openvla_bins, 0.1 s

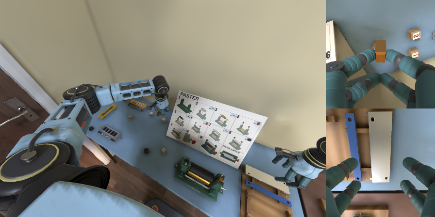R 494 264 461, 0 71 71, 48 -62 62, 58, tips 19 -37 131, 19 37 131, -19 37 131, -19 -37 131. L -12 15 688, 0 55 84, -66 -63 40, 8, tips 18 12 130, 19 -12 131, -19 -6 128, -19 6 128. Base. Camera 638, 0 -70 -71

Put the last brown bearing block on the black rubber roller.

128 128 128 128 128 128 134 128 128 128 128 128 128 128 128 128 128 128 128 129 136 109 119 151 158 0 128 128 128 128 128 128 128 128 128 128 128 128 128 128 128
